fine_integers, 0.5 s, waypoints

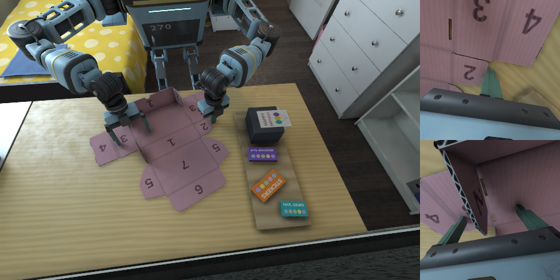R 607 -219 17, 31 11 -94, -32 95 0, 109. L 590 98 12, 0 0 -100, -34 94 1, 0. Base. Camera 1057 -25 653, -50 12 -86, 21 98 2
60735,-21917,1717,-4588,27706,793,10943,58953,9803,1204,5361,-30941,-80,0,0,0,0

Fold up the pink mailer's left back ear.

60751,-21908,334,-4611,27854,816,10965,59323,8873,3181,5323,-30965,14,16,-3,-2,3
